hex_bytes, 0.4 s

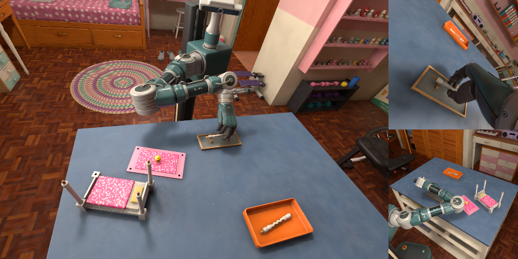R 203 563 519, -8 99 -8, 25 -5 -97, 7, tips 15 34 124, 24 56 125, 6 57 125, -10 41 58, -21 40 52. Base. Camera 611, 9 72 68, 99 -13 0

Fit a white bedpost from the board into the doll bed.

54689D62F74FA91926FFF8008008008008008008008008007F681E7E57F88167ED800800800
